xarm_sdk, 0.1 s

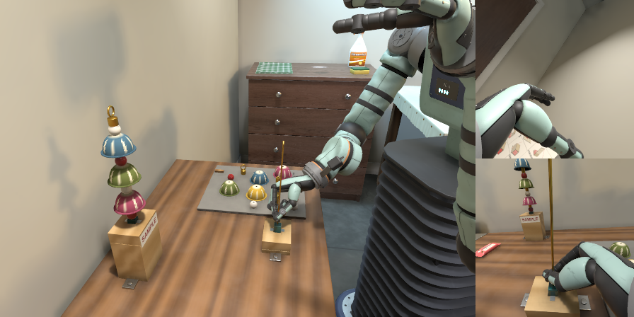R 526 75 64, 42 63 -65, 83 -55 0, 0, tips 22 41 101, 15 38 103, 6 37 58. L 546 317 474, 94 -35 1, -33 -88 -34, 81, tips 13 10 103, 18 -89 104, 3 -90 105. Base. Camera 691 601 483, -13 -88 -45, -99 16 -1
right.set_servo_cartesian([525.9, 74.8, 63.7, 179.8, -49.5, 56.6])
right.set_gripper_position(0)
right.move_thumb(21.5, 41.0, 101.3)
right.move_index(15.0, 38.1, 102.6)
right.move_middle(5.6, 36.5, 58.5)
left.set_servo_cartesian([546.2, 317.1, 474.3, -89.0, -70.1, -111.6])
left.set_gripper_position(850)
left.move_thumb(12.7, 10.3, 103.3)
left.move_index(17.8, -89.0, 104.3)
left.move_middle(3.4, -89.5, 105.3)
base.move(0.0, 0.0, 0.0)

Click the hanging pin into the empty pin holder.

right.set_servo_cartesian([523.8, 71.9, 56.1, 180.0, -49.5, 56.2])
right.move_thumb(17.7, 65.8, 84.5)
right.move_index(20.9, 13.0, 83.5)
right.move_middle(5.6, 36.5, 55.5)
left.set_servo_cartesian([545.5, 315.6, 475.0, -88.9, -69.9, -111.6])
left.move_thumb(12.7, 10.2, 103.3)
left.move_middle(3.4, -89.4, 105.3)
